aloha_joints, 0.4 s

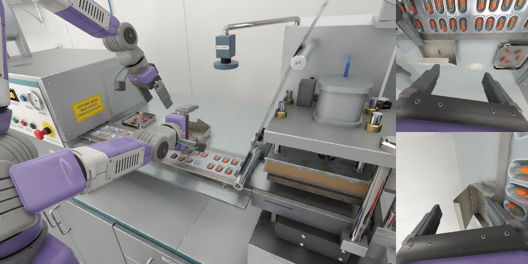R joints -58 99 42 46 130 7 83, 154 620 80, -9 97 -23, 3 -23 -97, 94. L joints 44 -8 -47 112 2 32 -17, 17 630 136, 9 37 -92, -98 22 0, 94. Torso joints 231. Camera 506 85 405, -46 74 -49, 87 50 -7
[0.762, -0.144, -0.824, 1.957, 0.029, 0.554, -0.302, 1.00, -1.020, 1.728, 0.735, 0.805, 2.274, 0.114, 1.449, 1.00, 0.231]

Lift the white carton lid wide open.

[0.592, -0.155, -1.019, 2.135, 0.179, 0.298, -0.517, 1.00, -1.020, 1.728, 0.733, 0.806, 2.274, 0.112, 1.449, 1.00, 0.231]
